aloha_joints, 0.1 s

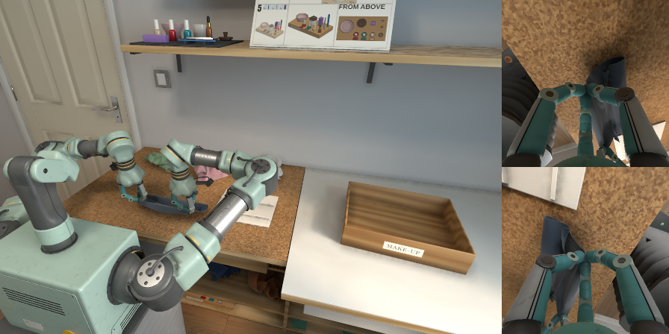R joints 111 30 -87 119 -113 114 65, 415 -96 61, 13 0 -99, -96 23 -13, 2, tips 0 -10 144, 8 4 143, -7 4 143. L joints 103 32 -77 119 -124 127 57, 421 113 63, 14 0 -99, 96 23 13, 2, tips 0 10 144, 7 -4 143, -8 -4 143. Torso joints 129. Base. Camera -306 -514 666, 85 22 -47, 26 -97 1
[1.797, 0.553, -1.345, 2.069, -2.161, 2.214, 0.992, 0.02, 0.000, 0.010, 0.144, 0.007, -0.004, 0.143, -0.008, -0.004, 0.143, 1.934, 0.519, -1.521, 2.069, -1.975, 1.985, 1.142, 0.02, 0.000, -0.010, 0.144, 0.008, 0.004, 0.143, -0.007, 0.004, 0.143, 0.129, 0.000, 0.000, 0.000]

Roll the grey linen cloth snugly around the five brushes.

[1.819, 0.552, -1.353, 2.048, -2.169, 2.209, 0.965, 0.00, 0.000, 0.001, 0.139, -0.005, 0.003, 0.136, 0.005, 0.003, 0.135, 1.954, 0.520, -1.525, 2.053, -1.987, 1.981, 1.119, 0.00, 0.000, -0.001, 0.139, -0.003, -0.002, 0.136, 0.004, -0.002, 0.136, 0.129, 0.000, 0.000, 0.000]
